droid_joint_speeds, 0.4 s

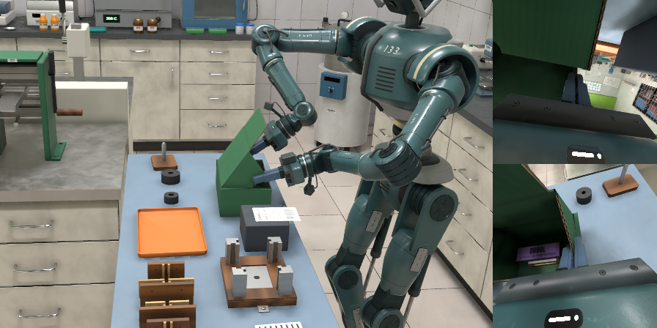R joints 92 23 -130 123 -158 89 130, 453 -128 960, 78 -16 -60, -18 -98 2, 2. L joints 58 36 -104 115 -26 -72 101, 492 66 962, 94 -21 -28, 23 97 3, 3. Torso joints 482. Base. Camera 1056 1581 1656, -31 -88 -37, -95 31 4

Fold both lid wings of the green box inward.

[-0.01, 0.00, 0.01, -0.01, 0.00, 0.02, 0.01, 0.85, 0.00, 0.00, 0.00, 0.00, 0.00, 0.00, 0.00, 1.00, 0.000, 0.000, 0.000, 0.000]
